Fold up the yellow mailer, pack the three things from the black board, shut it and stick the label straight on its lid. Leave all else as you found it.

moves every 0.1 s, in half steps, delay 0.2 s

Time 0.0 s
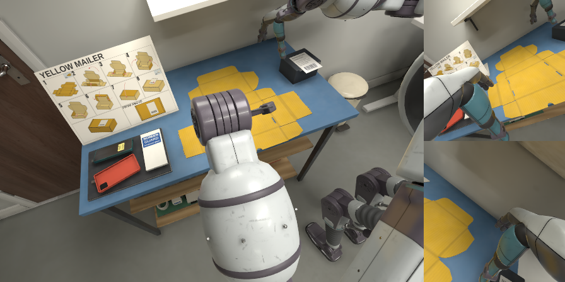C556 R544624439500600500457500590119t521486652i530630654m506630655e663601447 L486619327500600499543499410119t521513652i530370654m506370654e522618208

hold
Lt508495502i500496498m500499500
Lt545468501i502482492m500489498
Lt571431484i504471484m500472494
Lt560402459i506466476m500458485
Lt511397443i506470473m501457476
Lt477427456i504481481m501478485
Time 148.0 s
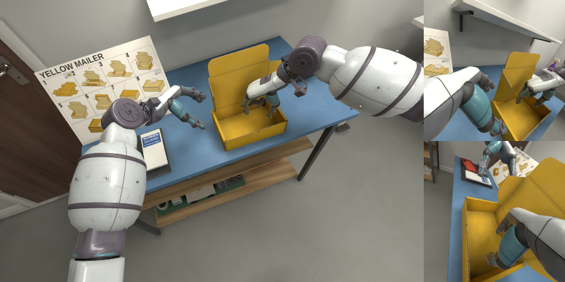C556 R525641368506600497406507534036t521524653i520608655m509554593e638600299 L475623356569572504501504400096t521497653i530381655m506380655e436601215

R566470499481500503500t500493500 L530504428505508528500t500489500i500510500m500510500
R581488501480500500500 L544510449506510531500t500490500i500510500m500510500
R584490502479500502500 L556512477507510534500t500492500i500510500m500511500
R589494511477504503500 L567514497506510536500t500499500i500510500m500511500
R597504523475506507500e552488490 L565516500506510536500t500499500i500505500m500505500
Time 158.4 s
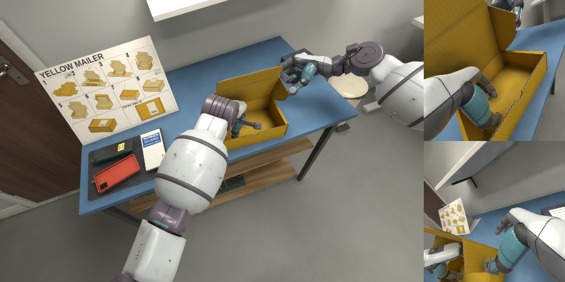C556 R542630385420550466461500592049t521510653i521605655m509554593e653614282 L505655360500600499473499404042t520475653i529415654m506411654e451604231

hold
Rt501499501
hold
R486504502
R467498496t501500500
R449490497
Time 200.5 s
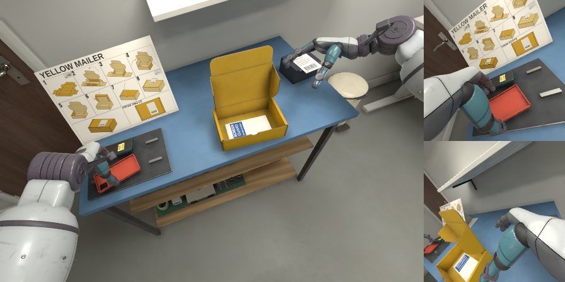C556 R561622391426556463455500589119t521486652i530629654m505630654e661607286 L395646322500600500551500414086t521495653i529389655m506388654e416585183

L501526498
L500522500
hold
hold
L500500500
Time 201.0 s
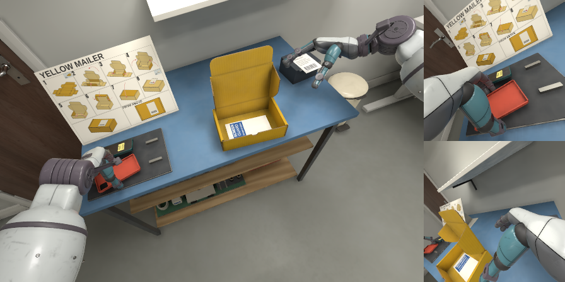C556 R561622391426556463455500589119t521486652i530629654m505630654e661607286 L395652322500600500551500414086t521495653i529389655m506389654e417587184

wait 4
Lt500498500m500501500
Lt500494500i500504500m500505500
Lt500491500i500508500m500508500
Lt500489500i500510500m500510500
Lt500489500i500510500m500510500
Lt500495500i500502500m500501500
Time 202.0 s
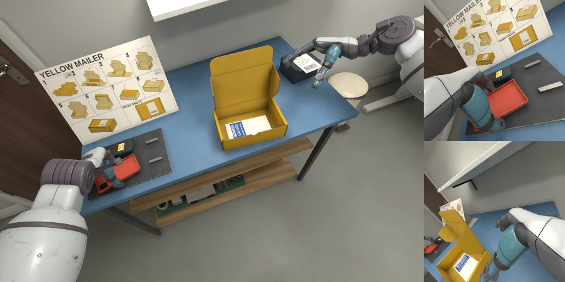C556 R561622391426556463455500589119t521486652i530629654m505630654e661607286 L395652322500600500551500414074t521489653i529395655m506395654e418588184

Lt501488500i500505500m500501500
Lt501481499i500509500m500503499
Lt501481499m500505499
Lt501481498i500512499m500507499
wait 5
L500490500
L500478500
L500458500
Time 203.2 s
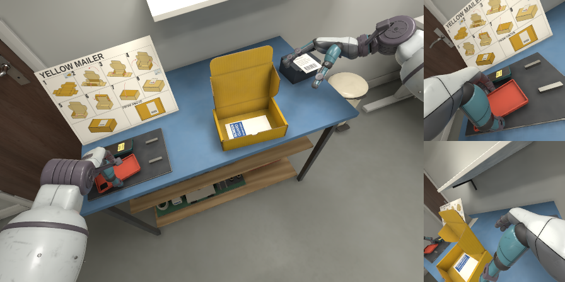C556 R561622391426556463455500589119t521486652i530629654m505630654e661607286 L395652322500600500551500414070t522487653i530396655m506396655e418588184

L502442501
L523428502500502500500
L553422504500504500500
L585434505498506499500e491484500
L604452507498508499500
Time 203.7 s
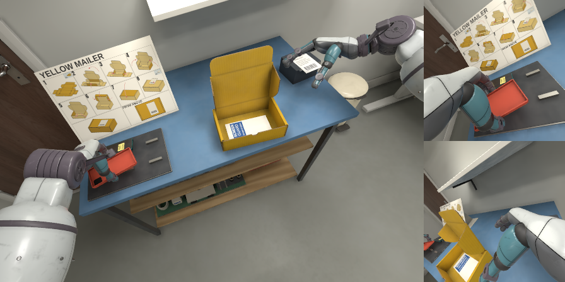C556 R561622391426556463455500589119t521486652i530629654m505630654e661607286 L398639322500600501551501414070t522487653i530396655m506396655e416584183

L614470509498508499500
L615480511498508499500
L617484512499508497500
L617490512499510497500e516518529
L617492512500510500500e518520534
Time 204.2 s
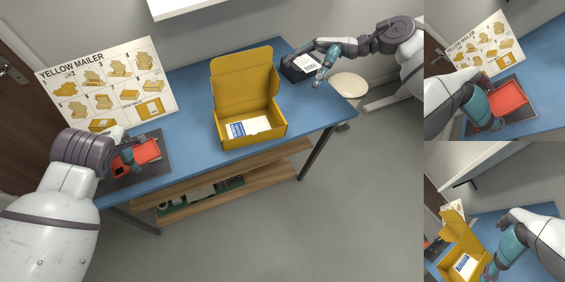C556 R561622391426556463455500589119t521486652i530629654m505630654e661607286 L424629323500600500545500411070t522487653i530396655m506396655e416584185

L618494515500510500500e522524540
L617498517498508499500e526530544
L616498518498508499500e530530550
L617500521498508499500e534530552
L617502521500510500500e539532556
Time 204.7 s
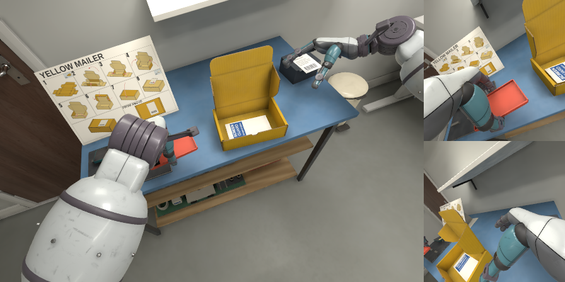C556 R561622391426556463455500589119t521486652i530629654m505630654e661607286 L453627327500600500538500408070t522487653i530396655m506396655e421590193

L616502525500510500500t500482498e542530558
L615508527498510499500e545530561
L613508532498508499500e550528566
L612510534501508498500e554528565
L611510540501508498500e558526567
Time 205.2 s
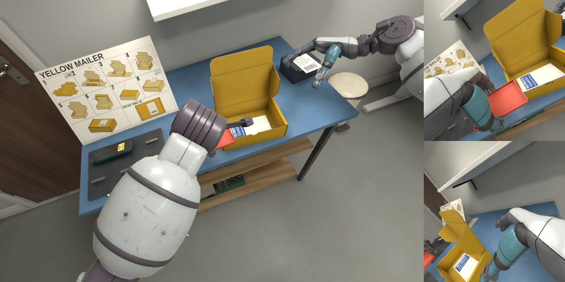C556 R561621391426556463455500589119t521486652i530629654m505630654e661607286 L482628332500600500531500405070t521487653i530396655m506396655e431598208

L609512546500510500500e563522571
L599516559500508500500e565518575
L589518570502508501500e568512574
L565522581502506501500e563504569
L537520589502504501500e554494565
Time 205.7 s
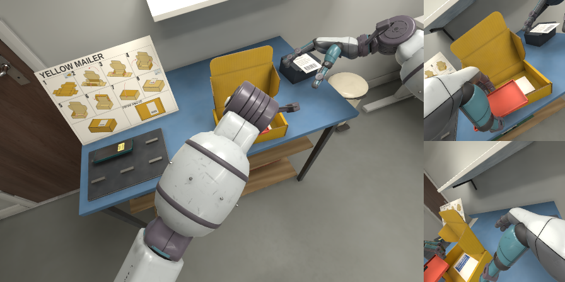C556 R561622391426556463455500589119t521486652i530629654m505630654e661607286 L508631344500600500524500403070t521487653i530396655m506396655e446604225

L515516566
L502508531
L498500505
L496498498503500499500
hold
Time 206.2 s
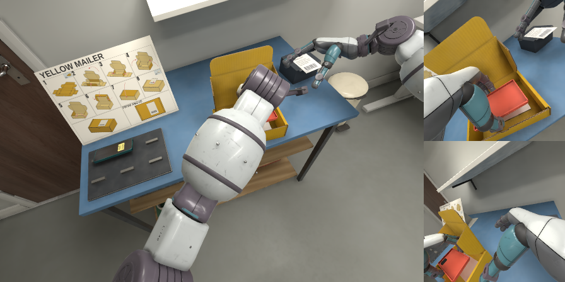C556 R561622391426556463455500589119t521486652i530629654m505630654e661607286 L516635359500600500522500402070t521487653i530396655m506396655e457603239

hold
hold
hold
hold
hold
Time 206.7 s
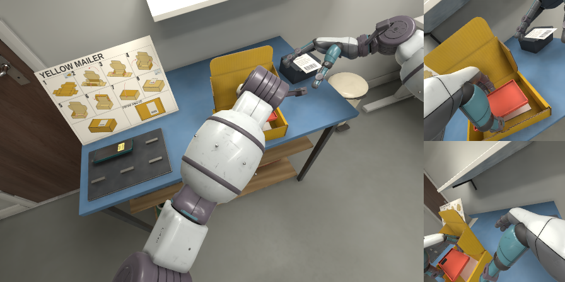C556 R561622391426556463455500589119t521486652i530629654m505630654e661607286 L516635359500600500522500402070t521487653i530396655m506396655e457603238

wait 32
Lt502481499
hold
hold
hold
hold
hold
L492516508504504502500
L487532514506506501500
L486550511
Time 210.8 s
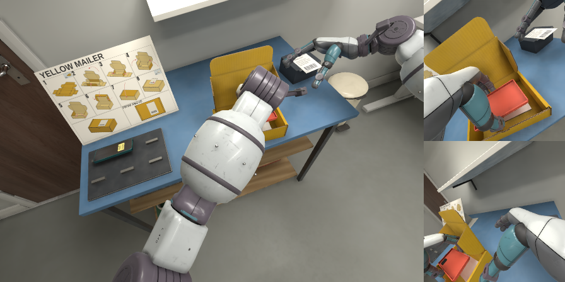C556 R561622391426556463455500589119t521486652i530629654m505630654e661607286 L516635359500600501522501402070t522487653i530396655m506396655e457603238

L490554507
L494558504502500501500
L497558503
L499548502
L499536502e502506495
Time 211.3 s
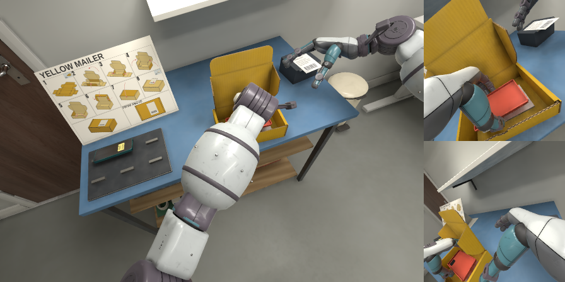C556 R561622391426556463455500589119t521486652i530629654m505630654e661607286 L513647361500600503519503402070t522487653i530396655m506396655e458607235

L500518500
hold
hold
hold
hold
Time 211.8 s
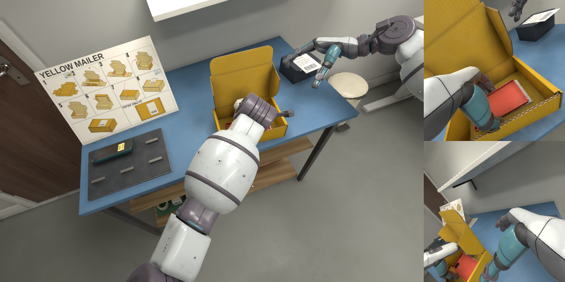C556 R561622391426556463455500589119t521486652i530629654m505630654e661607286 L513653362499600504519504402070t522487653i530396655m506396655e459609234

hold
Lt500487499i500508500m501505499
Lt500496500i500502500m500501500
Lt500501500i500499500m500499500
hold
Lt500501500i500499500m500499500
Lt500501500m500499500
Lt500502500i500499500m500498500
hold
L500494500
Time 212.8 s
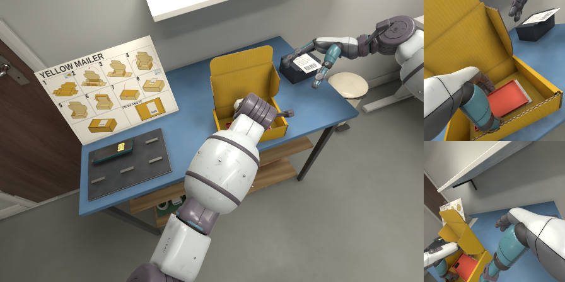C556 R561622391426556463455500589119t521486652i530629654m505630654e661607286 L513654362499600504519504402074t522489654i530394655m506394655e459609234

L500476500m499498500
L500450500t501502500
L501416498i500501500
L503400488e480468515
L507408470t499500500m501501500e474474504
L510434458e476486494
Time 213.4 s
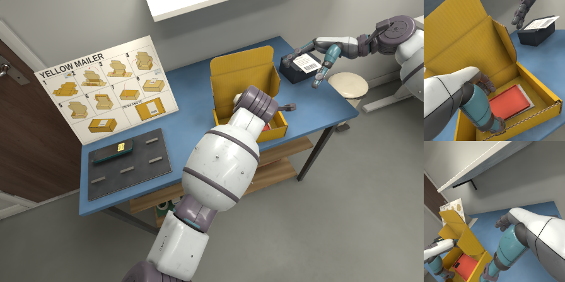C556 R561622391426556463455500589119t521486652i530629654m505630654e661607286 L513645361500600504519504402077t522490654i530394655m505392655e457607235

L508468466
hold
hold
hold
hold
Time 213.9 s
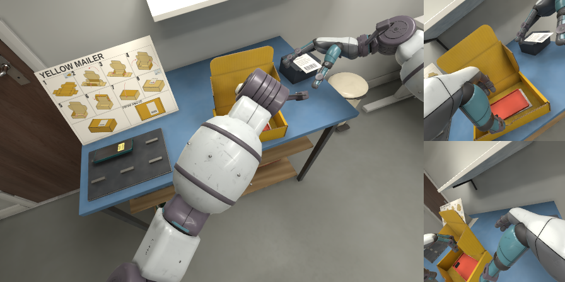C556 R561621391426556463455500589119t521486652i530629654m505630654e661607286 L514630355499600504519504402076t521491654i530394655m506393655e453603235

hold
hold
hold
hold
hold
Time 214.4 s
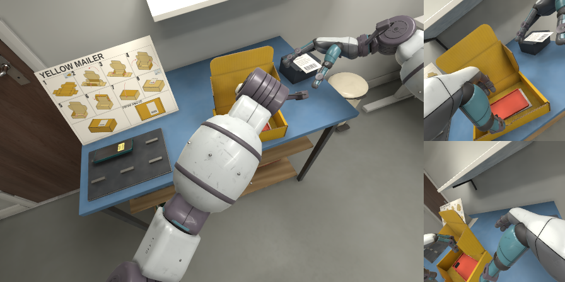C556 R561622391426556463455500589119t521486652i530629654m505630654e661607286 L514630355499600504519504402076t521491654i530394655m506393655e453603235

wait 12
L485490460t500503500i500496500m500497500
L462480427
L428480420500498500500
L406484441498496499500e432480431
L389490464e434470436
L384494480498496499500e439468440
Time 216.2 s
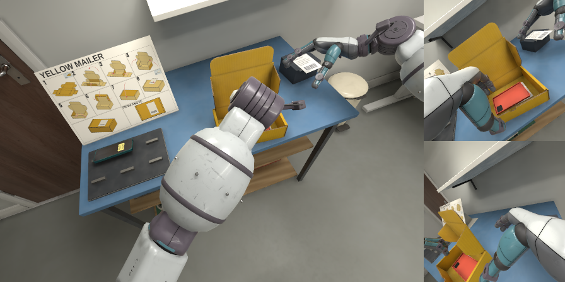C556 R561622391426556463455500589119t521486652i530629654m505630654e661607286 L508628344499600504520504402082t521493654i530391655m506390655e446603226

L381498487498496499500
L382498490498496499500
L380496495
L381498498498496499500
L382502500
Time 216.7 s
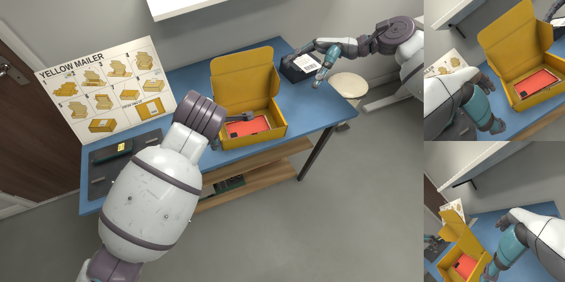C556 R561622391426556463455500590119t521486652i530629654m505630654e661607286 L479626339499600503523503403082t521493654i530390655m506390655e431596211

L382502505500496500500e467468470
L381504507500496500500
L381502507500496500500
L381506507500496500500
L382506509
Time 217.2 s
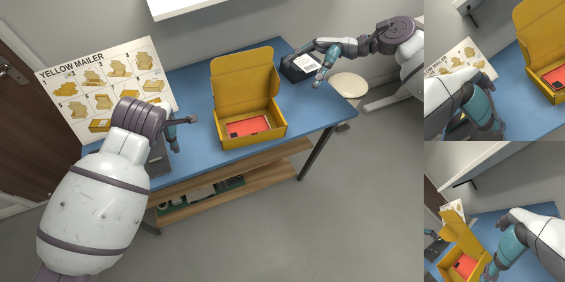C556 R561622391426556463455500590119t521486652i530629654m505630654e661607286 L450627339500600502525502403082t521493654i530390655m506390655e423589203

L381508511500496500500
L381508511
L383512512499496502500
L385514513499496502500e495482515
L386518515e498482523
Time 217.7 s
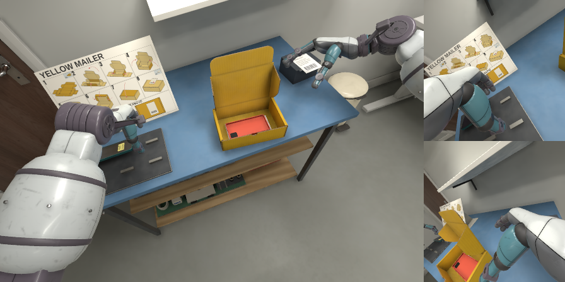C556 R561622391426556463455500590119t521486652i530629654m505630654e661607286 L420629342501600501528501404082t521493654i530390655m506390655e420585202

L386522515502496501500e504486530
L398534514e511494533
L416540511501496503500e511498533
L451532507
hold
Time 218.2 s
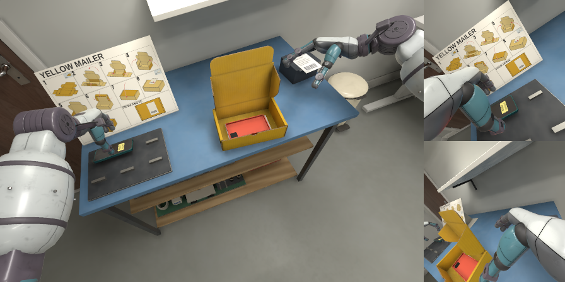C556 R561621391426556463455500589119t521486652i530629654m505630654e661607286 L392634346501600500530500405082t521493654i530390655m506390655e421581208

hold
hold
hold
hold
hold
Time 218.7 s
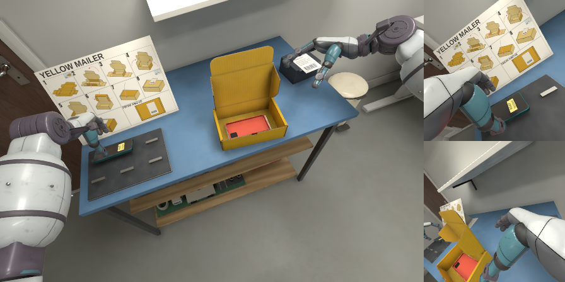C556 R561622391426556463455500589119t521486652i530629654m505630654e661607286 L386638347500600500531500405082t521493654i530390655m506390655e422581211

hold
hold
hold
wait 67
L503526499
L505552498
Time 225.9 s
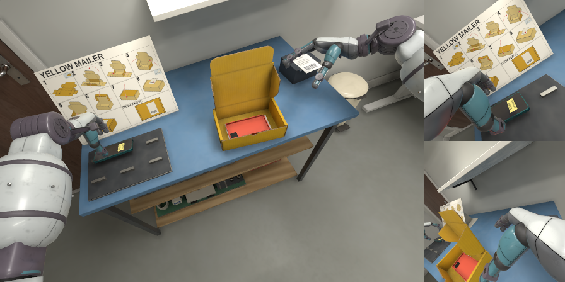C556 R561622391426556463455500589119t521486652i530629654m505630654e661607286 L386638347500600501531501405082t521493654i530390655m506390655e422581211

L506570496
L503560499
L498544499
L498530499
L500512500500500500500
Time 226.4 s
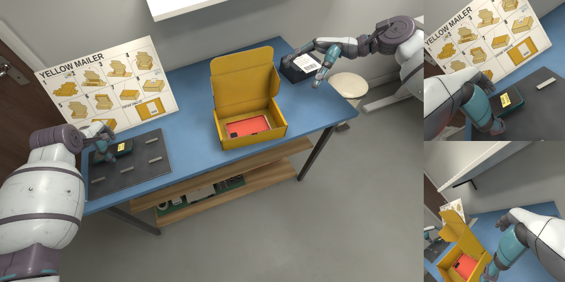C556 R561622391426556463455500589119t521486652i530629654m505630654e661607286 L386650346500600500531500405082t521493654i530390655m506390655e424585211

hold
hold
hold
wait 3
L502500495
L505500489
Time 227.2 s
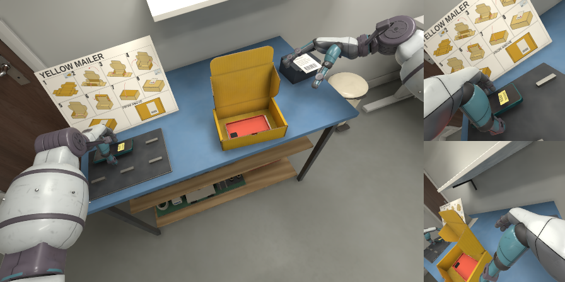C556 R561622391426556463455500589119t521486652i530629654m505630654e661607286 L386653346500600500531500405082t521493654i530390655m506390655e425586212

L505500485
L505500485
L503500488
L502500490i500501500m500502500
L501500492
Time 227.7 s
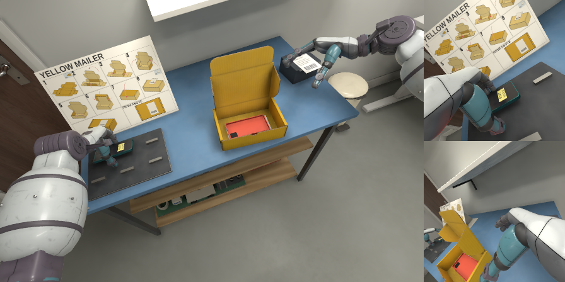C556 R561622391426556463455500589119t521486652i530629654m505630654e661607286 L387652344500600501531501405084t521493654i530389655m506388655e424587209

L501498494i500502500
L502496496m500504499
L502494496
L501494498m499504499
L500496500
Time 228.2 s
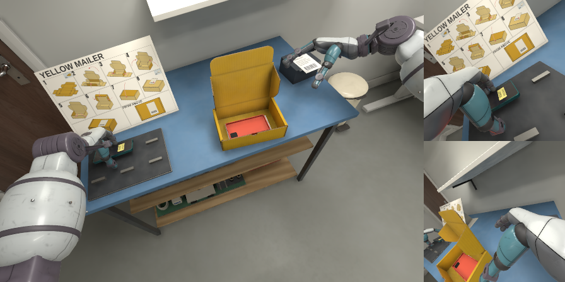C556 R561622391426556463455500589119t521486652i530629654m505630654e661607286 L388652342500600500531500405083t521494654i530391655m506389654e423587207

L499500508i500499500m500503500
L496502514
Lm500501500
L498500505m500498500
hold
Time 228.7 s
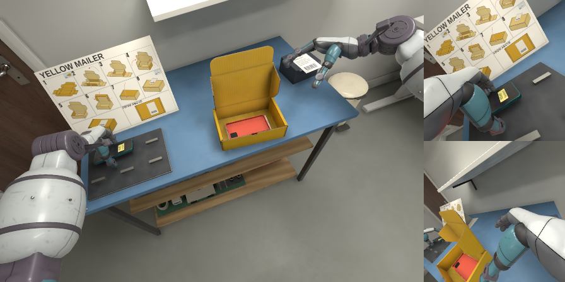C556 R561622391426556463455500589119t521486652i530629654m505630654e661607286 L387651344500600500531500405081t521494654i530391655m506393654e423587208

hold
hold
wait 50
L503504503
L508510508
L510512507
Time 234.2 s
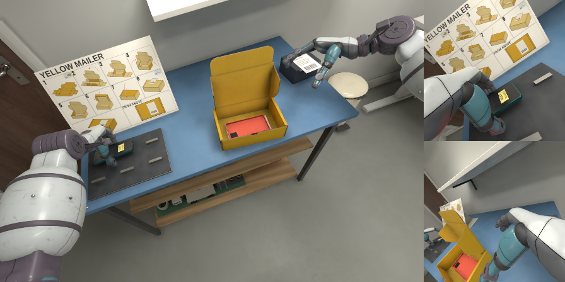C556 R561622391426556463455500589119t521486652i530629654m505630654e661607286 L387651344500600500531500405082t521494654i530391655m506391654e424587209

L508508501
L505504493
L505500489
L503500488
L503500488i500502500
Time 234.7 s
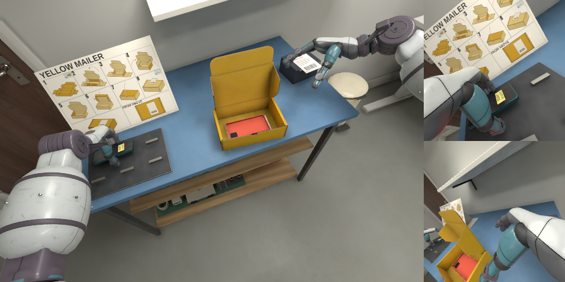C556 R561622391426556463455500589119t521486652i530629654m505630654e661607286 L389653345500600500531500405083t521494654i530390655m506391654e425588209

L504500491
L503496493m500501501
L502494496
L501492498i500502500m500502500
L501494498
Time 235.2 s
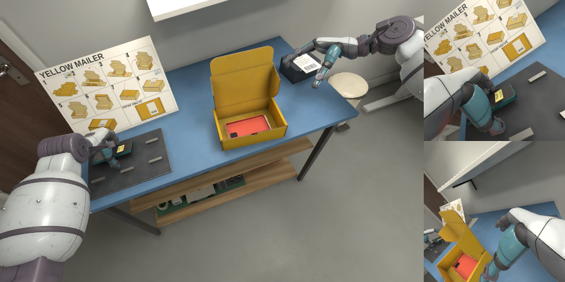C556 R561622391426556463455500589119t521486652i530629654m505630654e661607286 L390653342500600500531500405084t521494654i530390654m506389654e423588206

L500494500i500500501
Li500499500
L499498502m500499500
L492500508
L487500514
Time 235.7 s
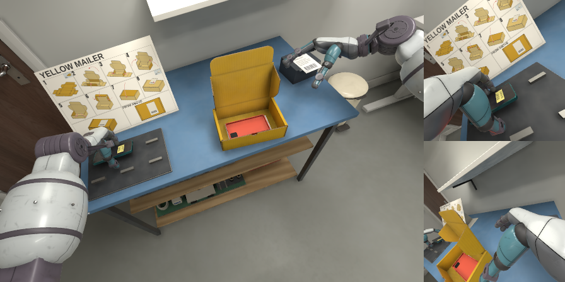C556 R561622391426556463455500589119t521486652i530629654m505630654e661607286 L390651342500600500531500405082t521494654i530391655m506391654e423587206

L490502513
hold
hold
hold
hold
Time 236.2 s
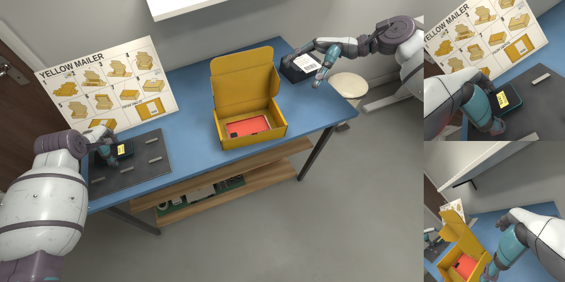C556 R561622391426556463455500589119t521486652i530629654m505630654e661607286 L388652344500600500531500405083t521494654i530390654m506390654e424587209

hold
L500500500
hold
hold
hold
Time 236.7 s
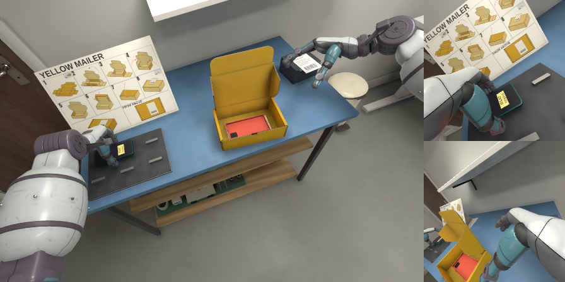C556 R561622391426556463455500589119t521486652i530629654m505630654e661607286 L388652344500600500531500405083t521494654i530390654m506390654e424587209

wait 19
Lt500501500i500501500m500501500
Lt500497500i500505500m500504500
Lt500494500i500508500m500508500
Lt500491500i500510500m500510500
Lt500490500i500501500m500510500
Lt500502500i500501500m500501500
Lt500495500i500505500m500501500
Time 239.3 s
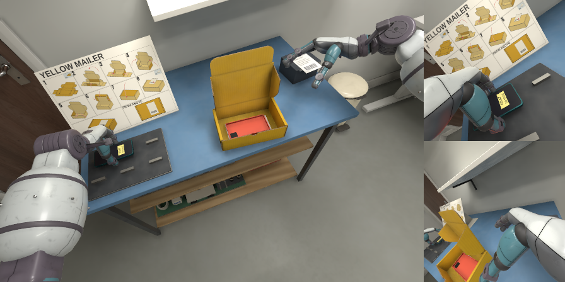C556 R561622391426556463455500589119t521486652i530629654m505630654e661607286 L388651344500600500531500405070t521488654i530398655m506397655e424587209

Lt501487499i500510500m500504499
Lt501481498i500512499m500506498
hold
Lt501481498i500514499m500508499
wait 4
L500492500
L500480500
L500458500
L502440501e484474493
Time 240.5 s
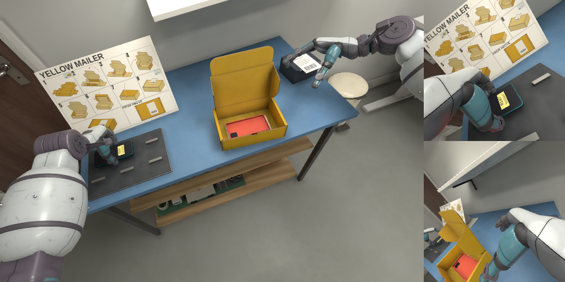C556 R561622391426556463455500589119t521486652i530629654m505630654e661607286 L388651344500600500531500405067t522487653i530400655m505399655e424587209

L523426497503502499500
L552420490505502498500
L585432485
L605450485503502499500
L617468488501504498500
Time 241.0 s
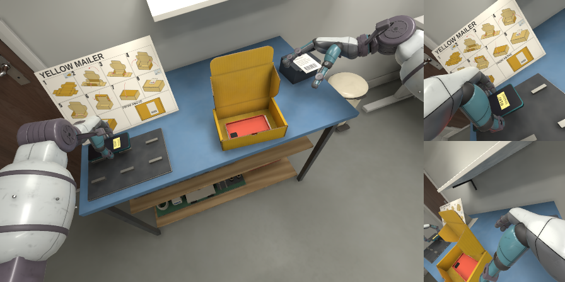C556 R561622391426556463455500589119t521486652i530629654m505630654e661607286 L393637343500600502531502405067t522487653i530400655m505399655e420583204

L619478487502504496500
L620482490500504496500e501508487
L621488488499504497500e504510495
L622490490499504497500e509514504
L624494491499504497500e515520511
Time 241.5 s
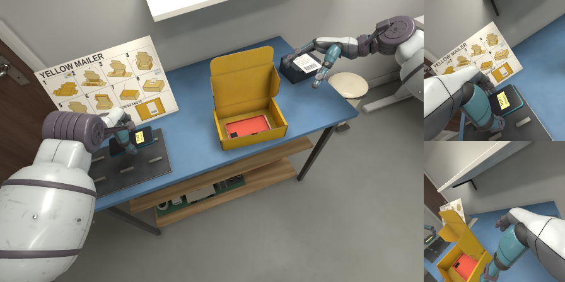C556 R561622391426556463455500589119t521486652i530629654m505630654e661607286 L420628340501600505529504404067t522487653i530400655m505399655e419585197

L622494495499504497500e518522519
L622498497498504499500e520524524
L622502497496504498500
L623502499496506498500
L622502501
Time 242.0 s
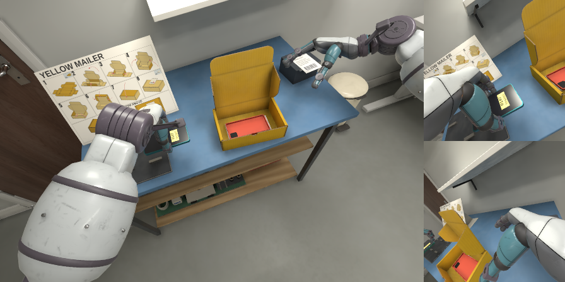C556 R561622391426556463455500589119t521486652i530629654m505630654e661607286 L450626337502600504526504404067t522487653i530400655m505399655e422589200

L620504505498504499500
L621508507498504499500e543528552
L621508514497504501500e548526556
L620510520497504501500e553526563
L618512526497504501500e561528566
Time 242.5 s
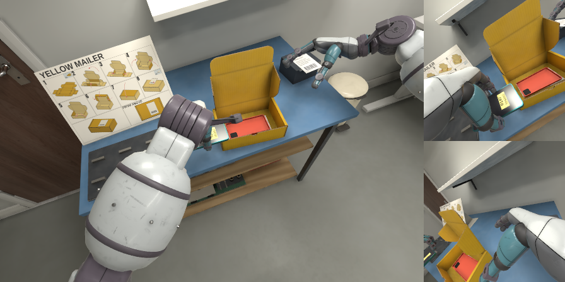C556 R561622391426556463455500589119t521486652i530629654m505630654e661607286 L481627337503600503523502403067t522487653i530400655m505399655e431597210

L611518540497504501500e564526572
L603520554499504502500e571518577
L577524573499502502500
L546524588498502504500
L520520570
